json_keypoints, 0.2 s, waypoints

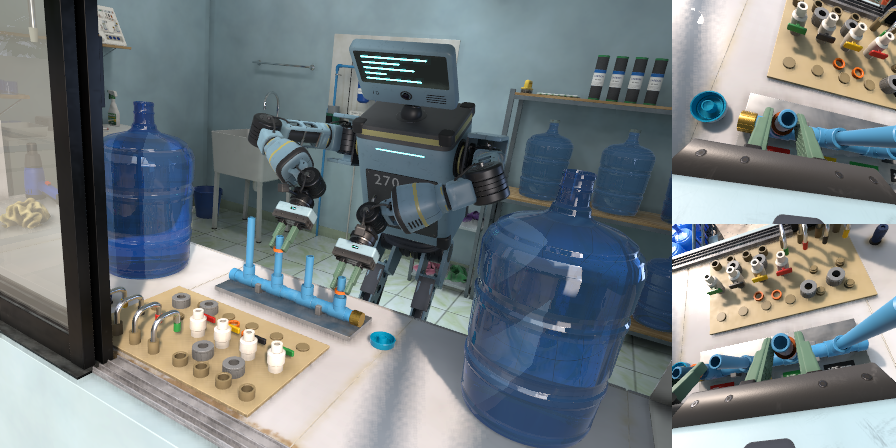R 614 -129 165, 68 0 -74, -1 -100 -1, 30. L 614 71 105, 67 0 -75, 1 -100 2, 30. Base. Camera 1607 571 608, -84 -45 -29, -50 86 10
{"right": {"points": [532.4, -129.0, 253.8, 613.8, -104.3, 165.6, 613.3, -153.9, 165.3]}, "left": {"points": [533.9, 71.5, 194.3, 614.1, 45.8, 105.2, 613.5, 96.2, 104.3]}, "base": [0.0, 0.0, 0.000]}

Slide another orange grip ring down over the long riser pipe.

{"right": {"points": [534.1, -128.2, 219.2, 614.8, -118.6, 130.3, 614.6, -139.5, 130.3]}, "left": {"points": [533.8, 72.6, 183.5, 613.8, 60.7, 94.3, 613.8, 81.6, 93.9]}, "base": [0.7, 0.3, 0.000]}
